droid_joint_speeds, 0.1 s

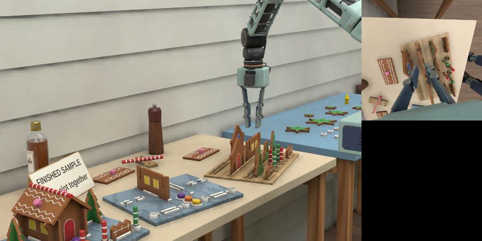R joints 5 50 -24 86 24 50 38, 558 -205 130, 0 0 -100, -97 -24 0, 22. Torso joints 449. Base. Camera -417 1389 549, 61 -76 -22, -78 -62 -3

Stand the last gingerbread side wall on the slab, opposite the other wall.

[0.02, 0.09, 0.04, 0.03, 0.04, -0.12, -0.02, 0.84, -0.001, 0.000, 0.000, 0.00]
